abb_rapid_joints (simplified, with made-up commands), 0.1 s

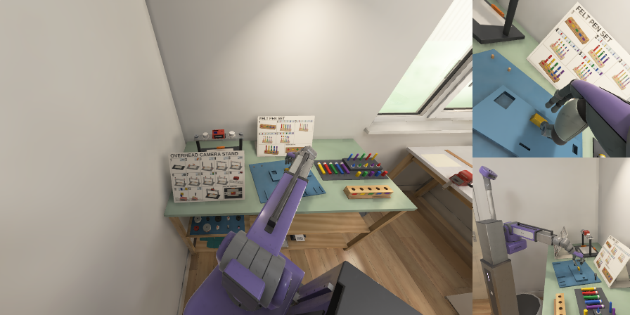R joints 82 83 143 30 -57 -53, 233 -672 904, 1 0 -100, 78 -63 1, 26, tips 15 27 122, 24 68 123, 6 68 122, -8 32 78, -18 32 70. Torso joints 683. Base. Head -49 44. Camera 9 107 1668, 48 -54 -69, -75 -66 0
MoveAbsJ [82.0,82.7,143.3,29.6,-57.4,-53.3], v10, fine, tool0;
g_MoveTo 26.4;
Set_thumb [14.7,26.6,121.7];
Set_index [23.6,68.2,122.8];
Set_middle [6.0,67.9,122.4];
Set_ring [-8.5,31.7,78.5];
Set_little [-17.9,32.2,70.1];
Set_torso [682.7];
Set_base [0.0,0.0,0.0];
Set_head [-48.5,43.5];

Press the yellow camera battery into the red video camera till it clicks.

MoveAbsJ [81.8,82.2,142.5,29.2,-56.5,-53.0], v60, fine, tool0;
Set_thumb [14.6,26.7,121.7];
Set_index [24.0,68.9,122.7];
Set_middle [6.4,67.7,122.2];
Set_ring [-8.5,31.5,78.0];
Set_little [-17.7,32.2,70.3];
Set_base [-0.2,-0.2,0.0];
